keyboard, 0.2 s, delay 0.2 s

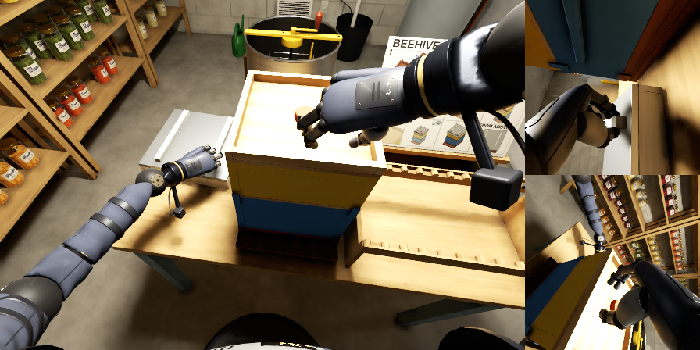R 108 269 261, 6 90 43, -99 0 14, 44, tips 15 17 124, 24 77 126, 6 76 125, -10 40 66, -22 39 59. L -168 626 502, 3 70 71, -92 29 -25, 16, tips 10 -33 124, 21 -60 125, 3 -68 126, -12 -57 122, -27 -58 109. Base. Camera 702, 0 81 59, 100 0 0

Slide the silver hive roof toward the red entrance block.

L> a10 s32 q3 x15 thumb 2 0 0
